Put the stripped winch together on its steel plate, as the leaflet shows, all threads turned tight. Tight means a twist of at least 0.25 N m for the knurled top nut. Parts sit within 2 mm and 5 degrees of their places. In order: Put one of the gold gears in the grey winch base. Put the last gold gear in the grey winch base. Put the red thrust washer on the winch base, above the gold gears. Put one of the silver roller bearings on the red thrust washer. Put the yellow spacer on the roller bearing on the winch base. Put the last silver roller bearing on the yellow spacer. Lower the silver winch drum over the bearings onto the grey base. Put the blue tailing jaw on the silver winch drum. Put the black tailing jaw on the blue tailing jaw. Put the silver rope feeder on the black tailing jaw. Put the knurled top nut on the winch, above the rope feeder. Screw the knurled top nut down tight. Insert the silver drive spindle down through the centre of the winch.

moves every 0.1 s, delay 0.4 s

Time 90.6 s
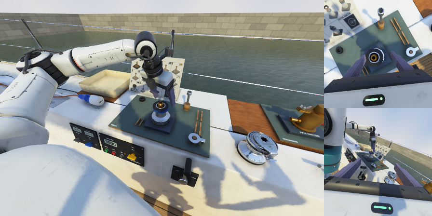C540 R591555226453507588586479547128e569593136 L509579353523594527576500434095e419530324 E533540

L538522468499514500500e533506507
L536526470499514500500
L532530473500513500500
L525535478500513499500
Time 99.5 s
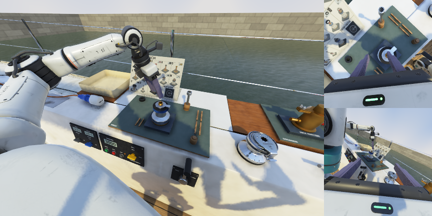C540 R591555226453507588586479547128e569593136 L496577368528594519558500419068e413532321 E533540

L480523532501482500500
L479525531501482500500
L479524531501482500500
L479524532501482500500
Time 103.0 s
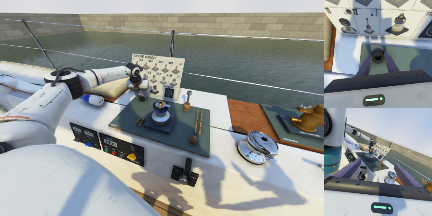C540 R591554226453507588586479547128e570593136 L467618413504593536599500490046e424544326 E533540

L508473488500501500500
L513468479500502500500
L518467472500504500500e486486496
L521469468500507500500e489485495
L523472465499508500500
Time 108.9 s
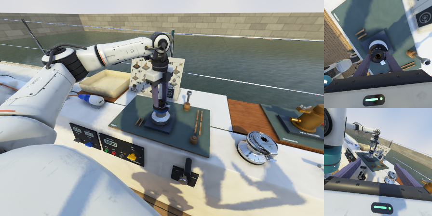C540 R591555226453507588586479547128e569593136 L502585356500600500563500578056e433528328 E533540

L500502499
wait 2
L500502499499522500500
L500502499499543500500
L500502499500550500500e500499500
L500502499500551501500
L500502499500551501500
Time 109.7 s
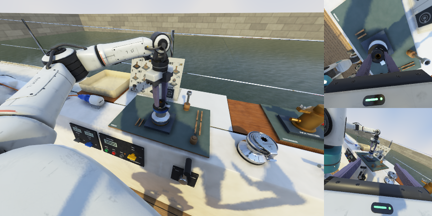C540 R591555226453507588586479547128e569593136 L502585356500600501563500578046e433529328 E533540

L500502499499551500500
L500502499499552501500
L499502499500552501500
L500502499500551501500
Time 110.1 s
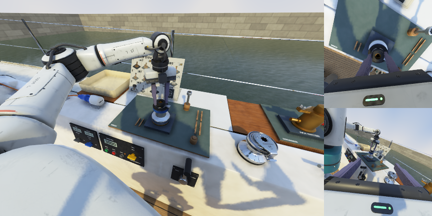C540 R591555226453507588586479547128e569593136 L502585356500600501598500519046e433529328 E533540

L499502499500551501500
L499502499500551501500e500500500
L499502499500551501500
L499502500500551501500
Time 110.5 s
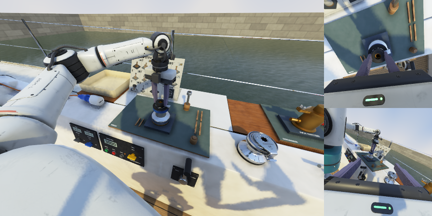C540 R591555226453507588586479547128e569593136 L502585356500600500583500444046e433530328 E533540

L499502500500551501500
L499502500500551501500
L499502500500551500500
L499502500500551500500e500499500
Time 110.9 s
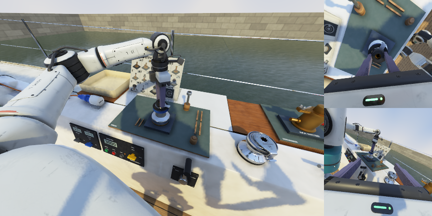C540 R591555226453507588586479547128e569593136 L502585356500600500530500405046e433530328 E533540

L499502500500551501500
L500502500500551500500
L500502500500551500500
L499502500500551501500
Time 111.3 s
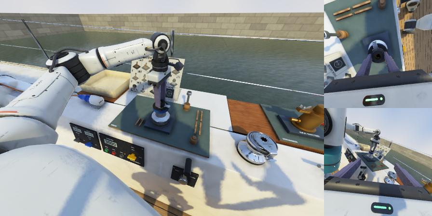C540 R591555226453507588586479547128e569593136 L502585356500600500455500411046e433531329 E533540

L499502500500551500500
L500502500500551500500
L500502500500551501500e501499500
L500502500500551501500
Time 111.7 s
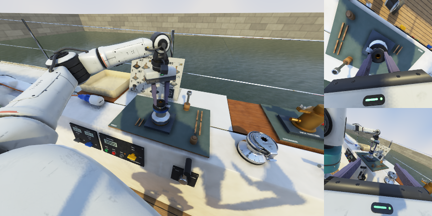C540 R591555226453507588586479547128e569593136 L502585356500600500403500477046e433531329 E533540

L500502500500548500500
L500502500500530500500
hold
hold
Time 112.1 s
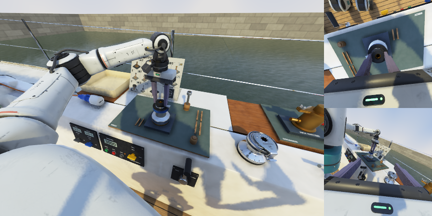C540 R591555226453507588586479547128e569593136 L502585356500600500414500551046e433532329 E533540

hold
L500502500500500501510
hold
hold
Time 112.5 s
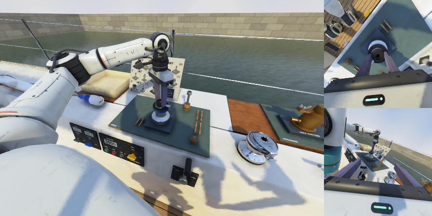C540 R591554226453507588586479547128e570593136 L502585356500600500446500584046e433532329 E533540

hold
hold
hold
L500500500500488500500
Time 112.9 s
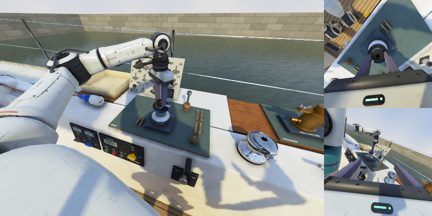C540 R591554226453507588586479547128e570593136 L502585356500600500445500584053e434532329 E533540

L500500500500466500500
L500499500500452500500
L500499500500447500500e498495499
L500499500500446500500
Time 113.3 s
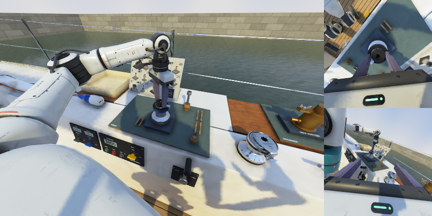C540 R591554226453507588586479547128e570593136 L502586356499600500446500584056e434532329 E533540

L500499500501446500500
L500500500501447500500
L500500500500447499500
L500500500500446499500
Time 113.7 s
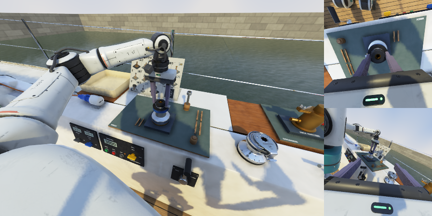C540 R591555226453507588586479547128e569593136 L502586356499600500406500534056e434531329 E533540

L500500500500446500500
L500500500500447500500
L500500500500447500500e498497499
L500500500500446500500
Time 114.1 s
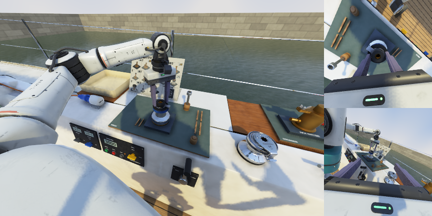C540 R591555226453507588586479547128e569593136 L502586356500600500416500446056e433531329 E533540

L500500500500446500500
L500500500500447500500
L500500500500447500500
L500500500501446500500
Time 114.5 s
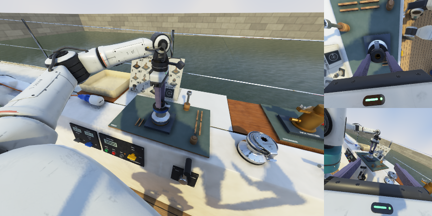C540 R591555226453507588586479547128e569593136 L502586356500600500473500404056e433530328 E533540

L500500500501446500500e498496499
L500500500500447500500
L500500500500447500500
L500500500500446500500
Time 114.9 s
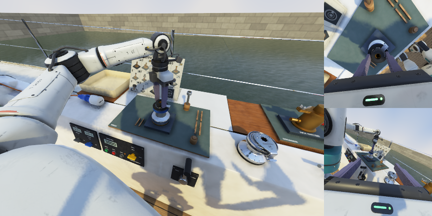C540 R591555226453507588586479547128e569593136 L502586356500600500560500420056e433530328 E533540

L500500500500446500500
L500500500500446500500
L500500500500447500500e499495499
L500500500500447500500
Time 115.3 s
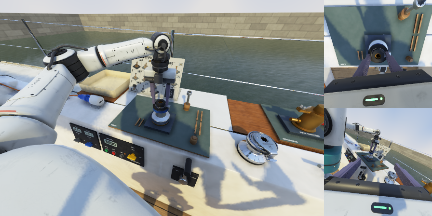C540 R591555226453507588586479547128e569593136 L502586356500600500600500490056e433529328 E533540

L500499500500446500500
L500500500500446500500
L500500500500447500500
L500500500500459500500
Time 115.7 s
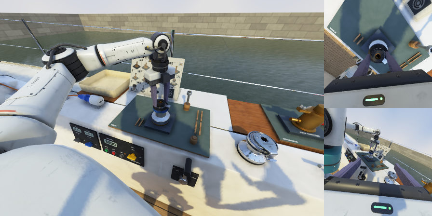C540 R591555226453507588586479547128e569593136 L502585356500600500575500566056e433528328 E533540

L500500500500480500500
hold
hold
L500500500500501500483
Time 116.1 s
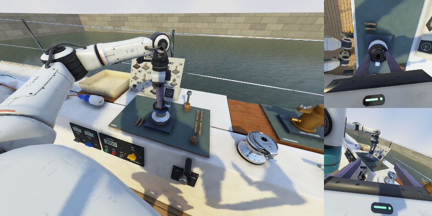C540 R591555226453507588586479547128e569593136 L502585356500600500505500600056e433528328 E533540

hold
hold
hold
hold
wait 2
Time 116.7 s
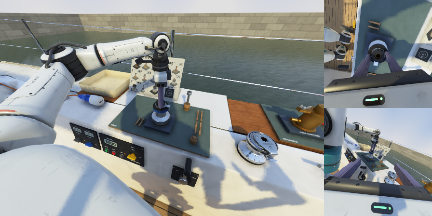C540 R591555226453507588586479547128e569593136 L502585356500600500495500600056e433528328 E533540

L500501500500500500492
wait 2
L500501500500523501500
L500501500500545501500
L500501500500553500500
L500501500499554500500e500500500
L500501500499554500500
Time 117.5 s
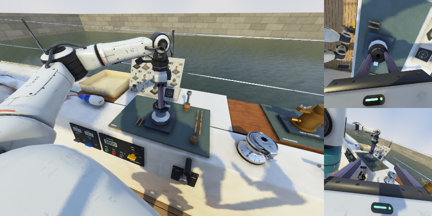C540 R591555226453507588586479547128e569593136 L502585356500600500496500600046e433528328 E533540

L500501500500553500500
L500501500500553500500
L500501500500554500500
L500501500500554500500
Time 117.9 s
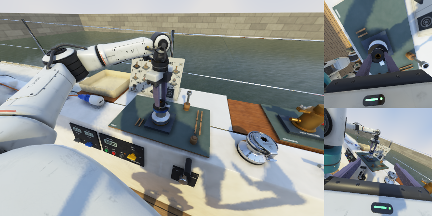C540 R591555226453507588586479547128e569593136 L502585356500600500565500576046e433528328 E533540

L500501500500554501500e501499500
L500501500500553501500
L500501500500553500500
L500501500500554501500
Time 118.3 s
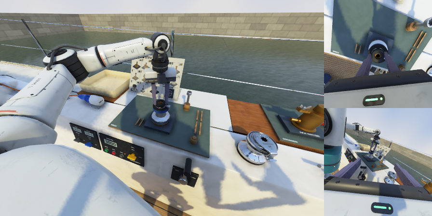C540 R591555226453507588586479547128e569593136 L502585356500600500599500515046e433530328 E533540

L500501500500554501500
L500501500500554500500
L500501500500554500500
L500501500500553500500e500498500
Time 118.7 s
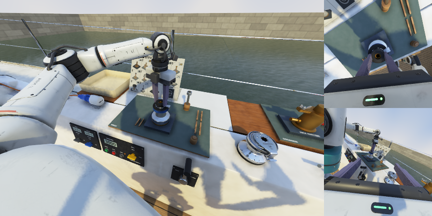C540 R591555226453507588586479547128e569593136 L502585356500600500578500438046e433530328 E533540

L500501500500553500500
L500501500500554500500
L500501500500554500500
L500501500500554500500
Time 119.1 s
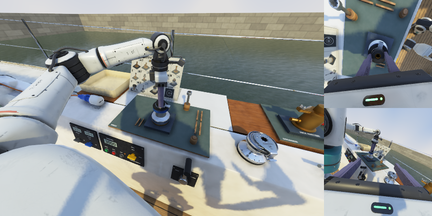C540 R591555226453507588586479547128e569593136 L502585356500600500507500400046e433531329 E533540

L500501500500553500500
L500501500500553500500
L500501500500554500500
L500501500500554500500e501497500
